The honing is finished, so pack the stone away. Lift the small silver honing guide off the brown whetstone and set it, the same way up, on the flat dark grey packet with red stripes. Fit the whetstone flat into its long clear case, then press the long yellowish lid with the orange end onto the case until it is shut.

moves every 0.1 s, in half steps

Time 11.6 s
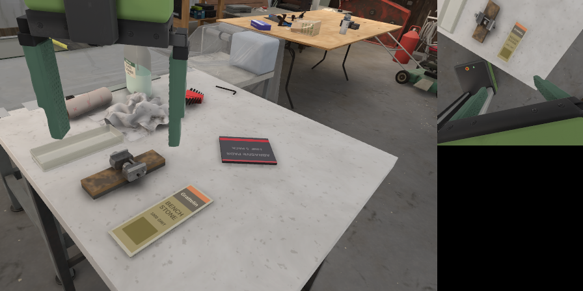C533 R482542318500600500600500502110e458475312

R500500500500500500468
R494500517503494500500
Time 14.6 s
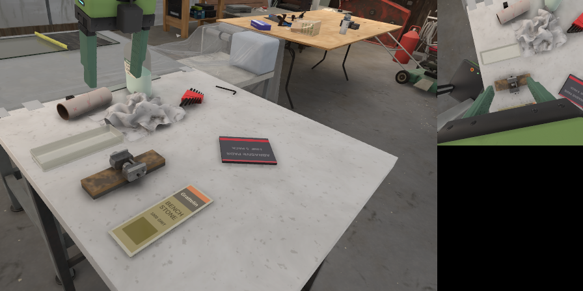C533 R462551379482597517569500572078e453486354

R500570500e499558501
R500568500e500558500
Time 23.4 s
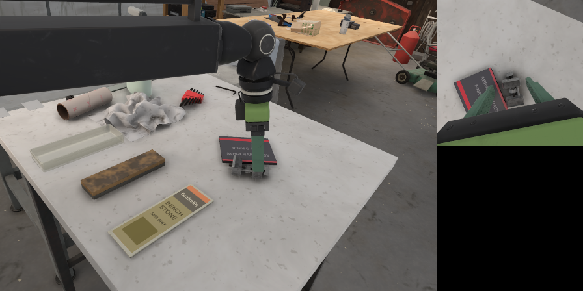C533 R539595387519598497488500401075e504529376

R501500496500508500500
hold
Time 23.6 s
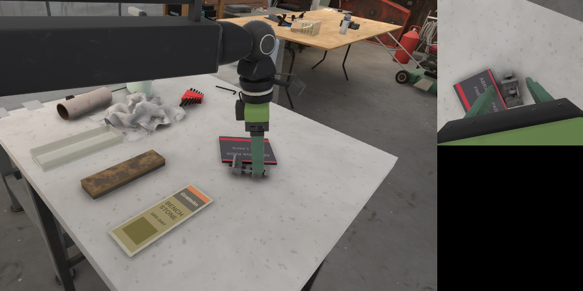C533 R539595387519598497486500401075e504529376

R500500500
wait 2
R500504500
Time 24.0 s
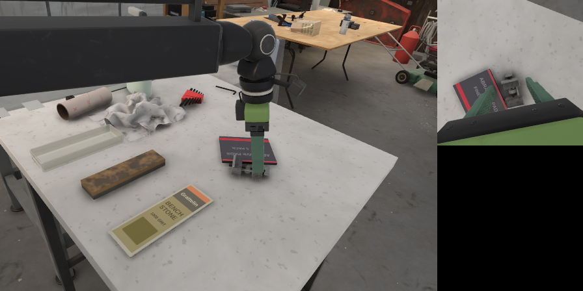C533 R539595387519598497486500401075e504529376

R500518500e500518500
R500534500e500534500
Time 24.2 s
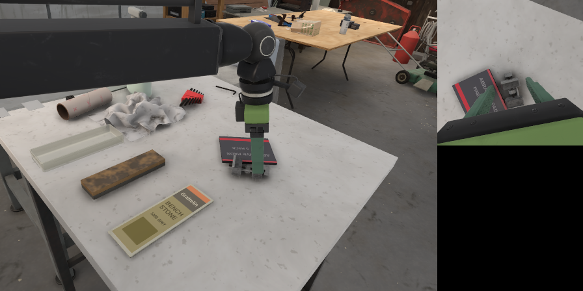C533 R539596387519598497486500401075e504530376

R500544500e500544500
R500540500e500540500
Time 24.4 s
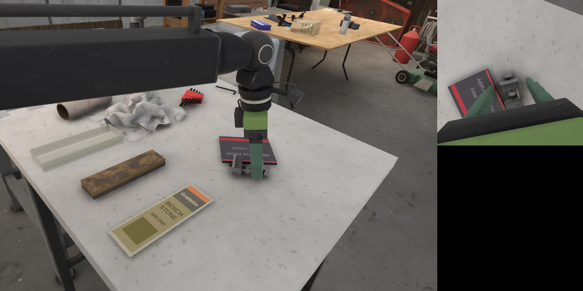C533 R539600387519598497486500401075e504533376

hold
hold
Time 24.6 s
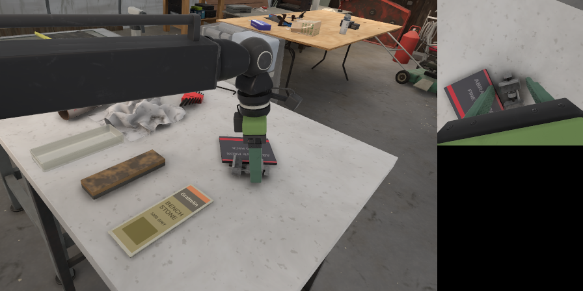C533 R539602387519598497486500401075e504536376

hold
R500498500500500500460
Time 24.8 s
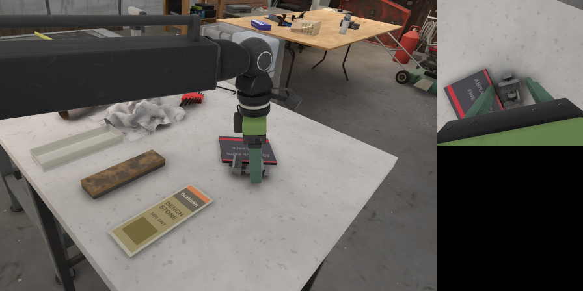C533 R539602387519598497486500401075e504537376

R500500500500500500460
R500500500500500500460
